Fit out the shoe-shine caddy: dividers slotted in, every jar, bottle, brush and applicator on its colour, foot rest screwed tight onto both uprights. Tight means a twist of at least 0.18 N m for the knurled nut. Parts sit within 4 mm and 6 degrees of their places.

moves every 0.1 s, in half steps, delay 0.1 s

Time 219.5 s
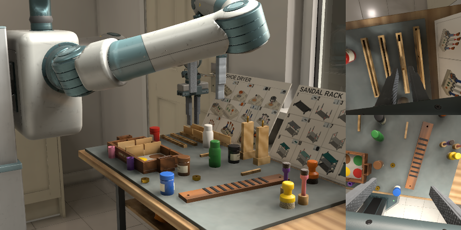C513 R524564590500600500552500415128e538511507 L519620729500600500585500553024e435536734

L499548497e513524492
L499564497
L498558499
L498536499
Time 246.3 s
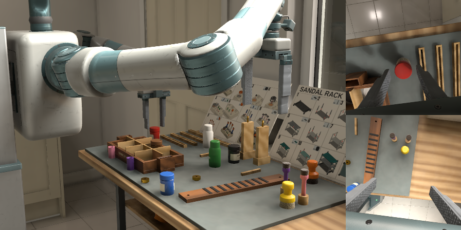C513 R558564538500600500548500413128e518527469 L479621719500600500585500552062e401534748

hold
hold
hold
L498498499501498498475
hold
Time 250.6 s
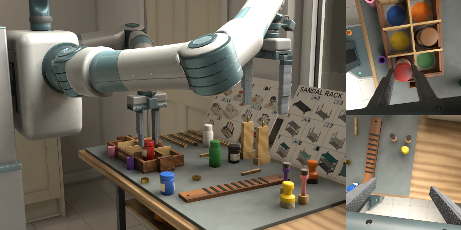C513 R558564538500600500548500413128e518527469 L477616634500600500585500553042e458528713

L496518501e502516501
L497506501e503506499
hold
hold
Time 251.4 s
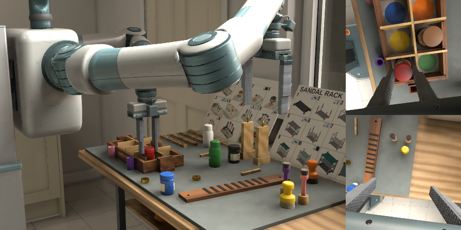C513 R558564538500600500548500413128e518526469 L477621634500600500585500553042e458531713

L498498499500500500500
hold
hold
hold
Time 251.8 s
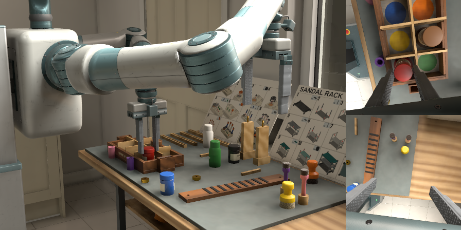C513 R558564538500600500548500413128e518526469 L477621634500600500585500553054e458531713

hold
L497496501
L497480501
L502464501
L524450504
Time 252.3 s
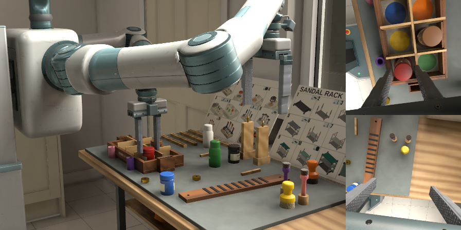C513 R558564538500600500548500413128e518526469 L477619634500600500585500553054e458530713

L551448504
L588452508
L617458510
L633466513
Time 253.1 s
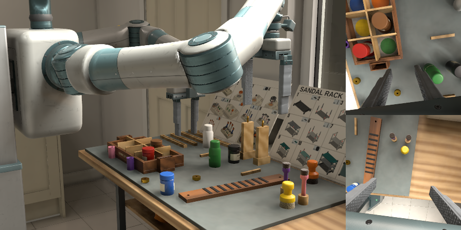C513 R558564538500600500548500413128e518526469 L513606637499600500585501553054e463523706

L614500511
L586510508
L557518506
L528514503
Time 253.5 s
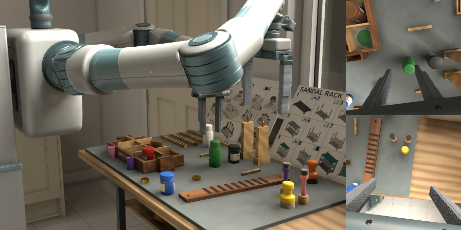C513 R558564538500600500548500413128e518526469 L532606638499600499585501553054e470526696

L510508501
hold
hold
hold
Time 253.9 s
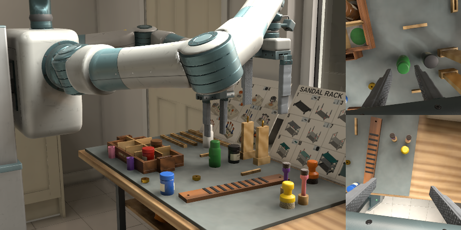C513 R558564538500600500549500413128e518526469 L535608638500600500585500553054e471528694

L497522501
L497542501500502500500
L496556501
L498550499
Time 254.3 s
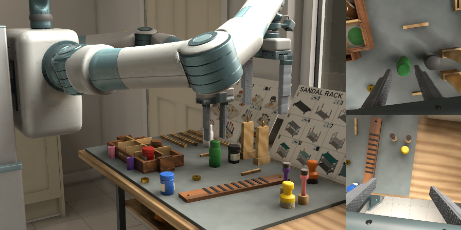C513 R558564538500600500548500413128e518526469 L535613638500600500585500552054e471530694

L498534499
hold
hold
hold
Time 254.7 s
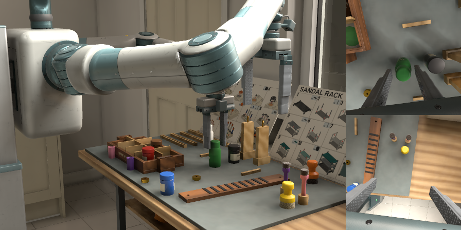C513 R558564538500600500548500413128e518526469 L535618638500600500585500552054e472534694

L496498501500500500473
hold
hold
hold
L496494501
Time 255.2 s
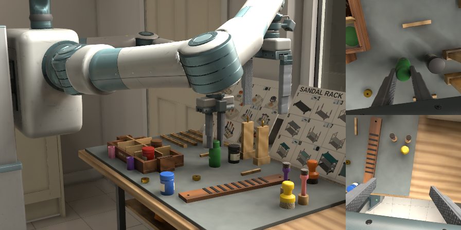C513 R558564538500600500548500413128e518526469 L535618638500600500585500552032e472534694

L487474502
L471448505
L432428509
L392424513
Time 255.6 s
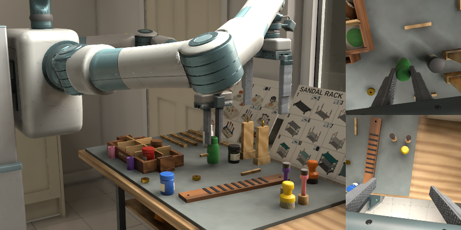C513 R558564538500600500548500413128e518526469 L532613639500600500585500552032e471532695

L362432515500500500500e441438577
L351442516
L354460514
L367476513
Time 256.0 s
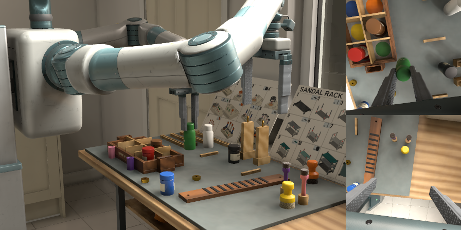C513 R558564538500600500549500413128e518526469 L510602641502600500585499552032e461521708

L398496510
L432510509
L463514504
hold
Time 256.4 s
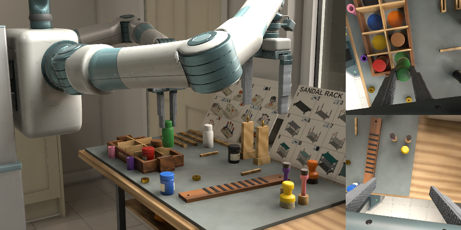C513 R558564538500600500548500413128e518526469 L493601643501600500585499552032e453518716

hold
hold
L498516499
L498536499
L498554499
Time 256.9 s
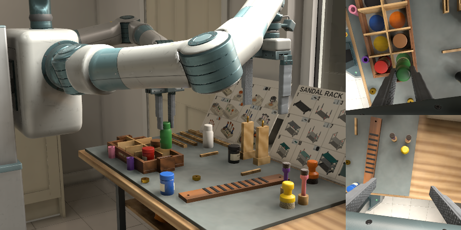C513 R558564538500600500548500413128e518526469 L492603643500600500585500552032e453519717

L497558501
L496552501
L496536501
L497520501
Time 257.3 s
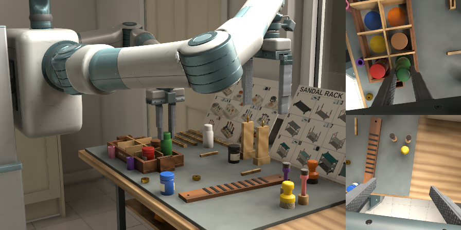C513 R558564538500600500548500413128e518526469 L492613643500600500585500552032e455526717

L498506499
L498500499
hold
hold
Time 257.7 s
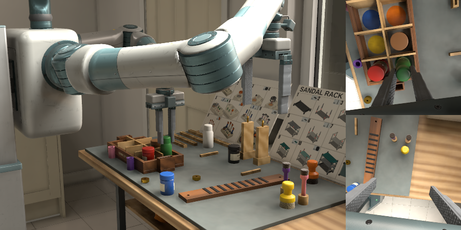C513 R558564538500600500548500413128e518526469 L492615643500600500585500552032e455528717

L498500499498500499522
hold
L497498501
hold
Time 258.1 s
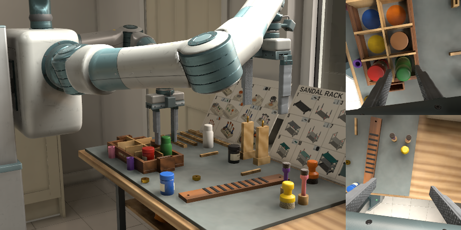C513 R558564538500600500548500413128e518526469 L492615643500600500585500552054e455528717

L497486501
L498466499e499474497
L502452507
L511448518
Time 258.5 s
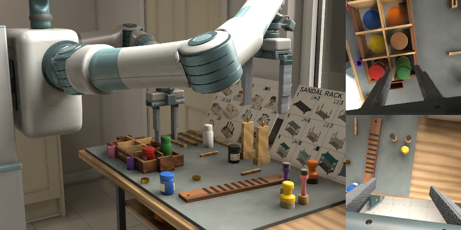C513 R558564538500600500548500413128e518526469 L492612643500600500585500552054e454527717

L528456543
L551462574
L570472599
L580480613
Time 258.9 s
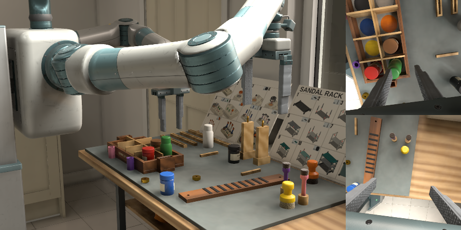C513 R558564538500600500548500413128e518526469 L499605651500600499585500552054e451522720

L583488618
L585492619e491506509
L585498619
L585502619
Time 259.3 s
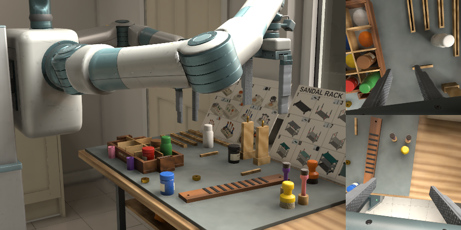C513 R558564538500600500548500413128e518526469 L514603672499600499585501552054e447523724

L580508613
L575514605
L558518585
L541524560
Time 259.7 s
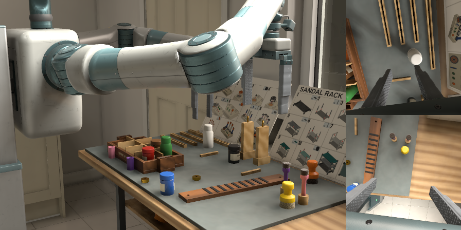C513 R558564538500600500548500413128e518526469 L528604691499600499585501552054e448526723

L524520535
hold
L502504507
hold
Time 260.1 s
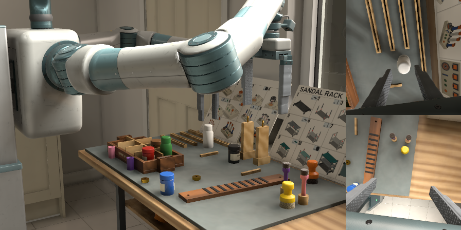C513 R558564538500600500548500413128e518526469 L532608697500600499585501552054e451530721

hold
L498522499
L498542499
L496556499
L498550499
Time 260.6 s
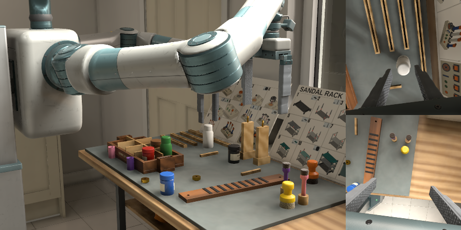C513 R558564538500600500548500413128e518526469 L533611697500600500585500552054e451532721

L496534499
L498514499
hold
hold
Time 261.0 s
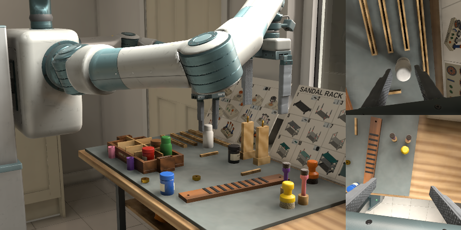C513 R558564538500600500548500413128e518526469 L533618697500600500585500552054e451536721

hold
L497498501500498500473
hold
hold
L496498499
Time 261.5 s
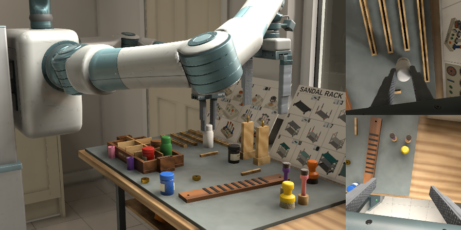C513 R558564538500600500548500413128e518526469 L533618697500600500585500553033e451536721

L490488499
L482468498500502500494
L453448495
L413436488e442452546
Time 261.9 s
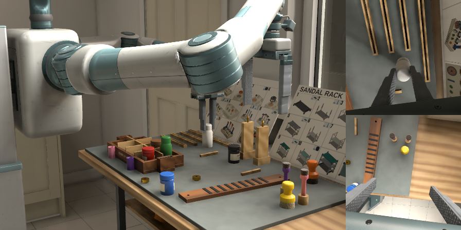C513 R558564538500600500548500413128e518526469 L532617697500600500585500553032e451534722

L377436484
L356442482
L348452481
L344460480499498502500
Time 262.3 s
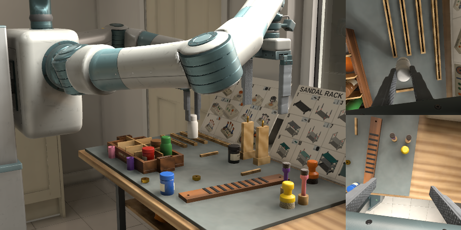C513 R558564538500600500548500413128e518526469 L514606695501600500585499552032e437526732

L342468481e397474550
L340474480e399478542
L346482480e401486539
L358492482e409498533
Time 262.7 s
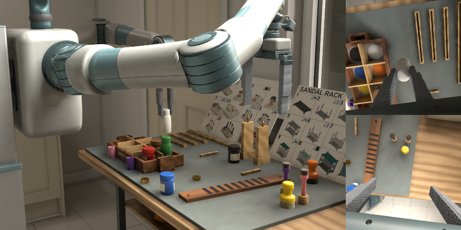C513 R558564538500600500548500413128e518526469 L487600691501600501585498553032e418521741

L385506485e429506525
L419518490
L454520493
L480514497
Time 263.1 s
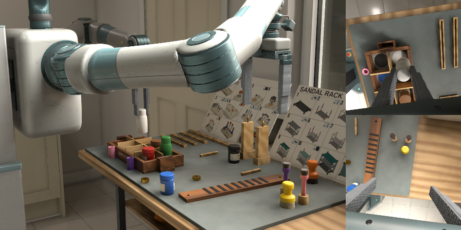C513 R558564538500600500548500413128e518526469 L466600689501600500585499553032e404521746

hold
hold
hold
L497516501
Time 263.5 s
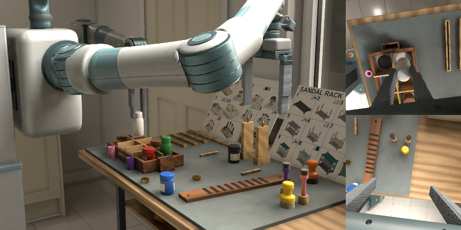C513 R558564538500600500548500413128e518526469 L464602688500600500585500553032e403522746

L499536502
L499554502
R497498501 L498558499
L498550499
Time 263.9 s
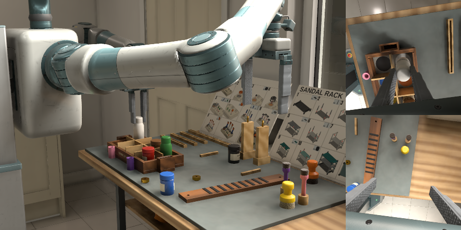C513 R558564538500600500548500413128e518526469 L465609689500600500585500553032e404525747

L496538499
hold
hold
L498500499
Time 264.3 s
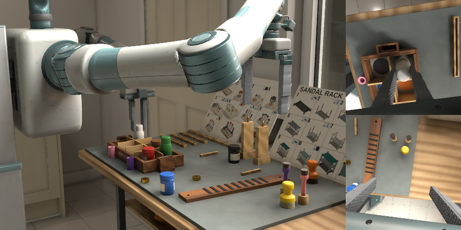C513 R558564538500600500548500413128e518526469 L464615688500600500585500553032e405530747

hold
hold
L497500501500500500530
hold
hold
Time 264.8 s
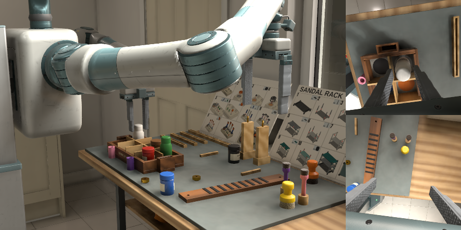C513 R558564538500600500548500413128e518526469 L464615688500600500585500553062e405530747

hold
L498486499
L498464499e496474501
L501450490e506466496
L506450470e527464488
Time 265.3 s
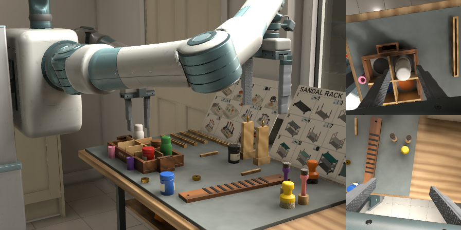C513 R558564538500600500548500413128e518526469 L464613688500600500585500553062e405529747

L516462434
L527474395
L534484366
L539490353e649486425
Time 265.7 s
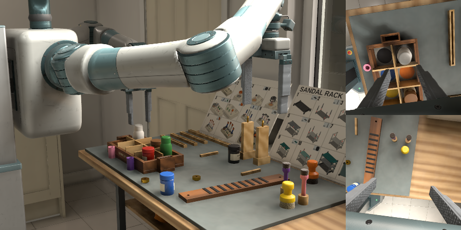C513 R557564538500600500548500413128e518526469 L467606679500600501585500553062e414523743

L538494348e649490413
L538498348e642488404
L535502349
L537504350
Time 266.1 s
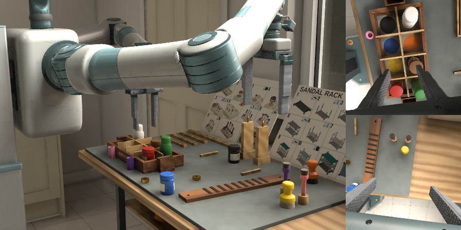C513 R558564538500600500548500413128e518526469 L474605652500600501585500553062e441521728

L535504349498502499500
L538506348e606508371
L537508350
L537512350
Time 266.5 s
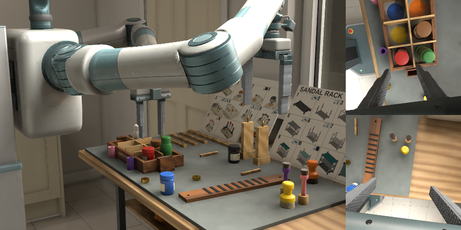C513 R558564538500600500548500413128e518526469 L481606626500600501585500552062e463522706

L535514349
L537516350
L535520356
L534524368
